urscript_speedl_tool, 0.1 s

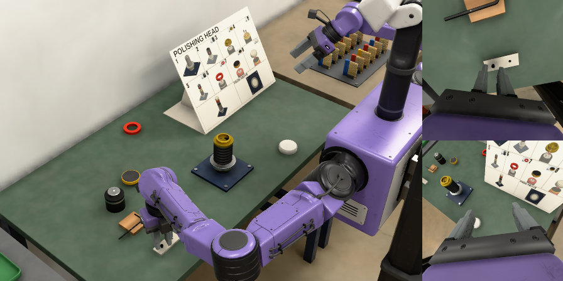R 282 959 1578, -71 71 -3, -3 0 100, 82. L -117 1177 1021, 1 100 0, 90 -1 44, 22. Base. Camera 1215, 1 63 78, 100 -1 0

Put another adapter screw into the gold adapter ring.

speedl(in_tool([0.000, 0.000, 0.000, 0.00, 0.00, 0.00]), a=5) # right
rq_move(32) # right
speedl(in_tool([0.000, 0.000, 0.028, 0.00, 0.00, 0.00]), a=5) # left
rq_move(195) # left
set_base([0.000, 0.000, 0.00])
